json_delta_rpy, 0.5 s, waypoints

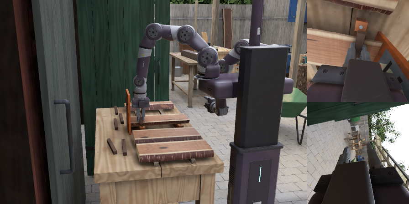R 482 -5 78, 100 1 0, 0 0 100, 46. L 221 511 79, 1 -1 -100, 7 100 0, 17. Base. Camera -1397 849 630, 93 -24 -26, -25 -97 0

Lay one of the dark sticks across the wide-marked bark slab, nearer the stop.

{"right": {"position": {"x": 0.1, "y": 0.7, "z": -0.1}}, "left": {"position": {"x": -0.6, "y": -0.3, "z": -1.6}, "rotation": {"roll": 0.0, "pitch": -0.5, "yaw": 0.0}, "grip": 0.38}}
